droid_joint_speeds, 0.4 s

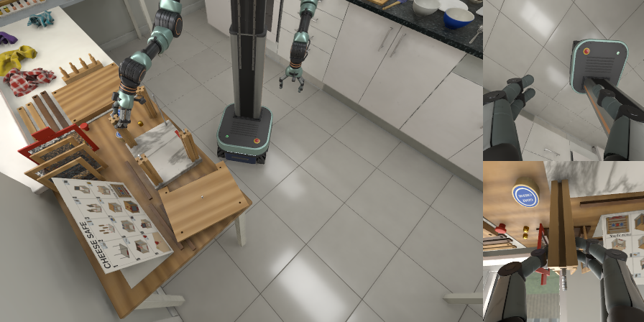R joints 28 9 67 -18 -64 -47, 678 -410 985, 49 -42 -76, 66 75 1, 29, tips 0 -24 145, 12 23 146, -12 23 146. L joints -48 12 108 10 -59 94, 114 289 778, 1 0 -100, 0 -100 0, 90, tips 0 54 145, 12 -53 147, -12 -53 147. Torso joints 880. Base. Camera 1201 235 1734, -50 -12 -86, -19 98 -2

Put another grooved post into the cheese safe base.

[0.00, 0.00, 0.01, 0.00, -0.01, 0.00, 0.72, 0.000, -0.062, 0.022, 0.000, 0.053, 0.016, 0.000, 0.058, 0.018, 0.00, 0.00, 0.00, 0.00, 0.00, 0.00, 0.29, 0.000, 0.000, 0.000, 0.000, 0.000, 0.000, 0.000, 0.000, 0.000, 0.000, 0.000, 0.000, 0.000]
